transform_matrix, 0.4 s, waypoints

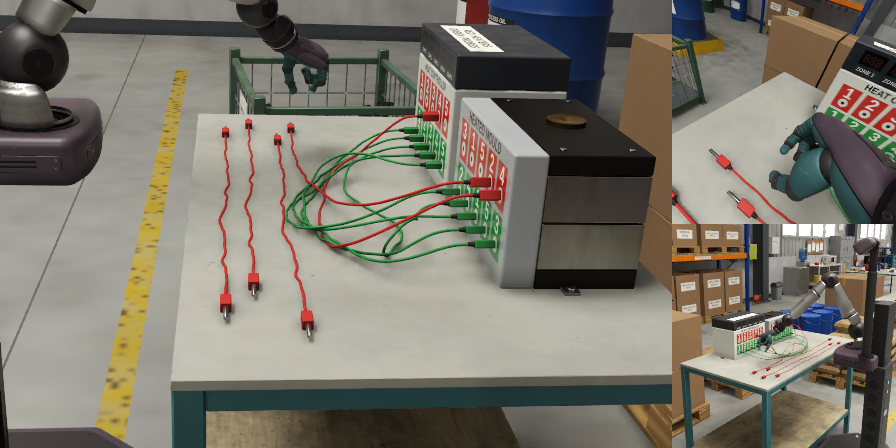R 529 347 124, -2 39 -92, 97 24 8, 14, tips 15 26 124, 15 67 125, 6 44 74, -10 40 66, -21 39 60. Base. Camera 357 -1601 574, 12 93 -36, 99 -11 5
matrix: -0.251 0.968 -0.023 0.529 0.890 0.240 0.387 0.347 0.380 0.077 -0.922 0.124; gripper: 0.014; thumb: 0.015 0.026 0.124; index: 0.015 0.067 0.125; middle: 0.006 0.044 0.074; ring: -0.010 0.040 0.066; little: -0.021 0.039 0.060
base: 0.000 0.000 0.000

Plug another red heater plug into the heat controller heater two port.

matrix: -0.027 1.000 0.004 0.517 0.831 0.020 0.556 0.419 0.556 0.019 -0.831 0.069; ring: -0.010 0.040 0.065
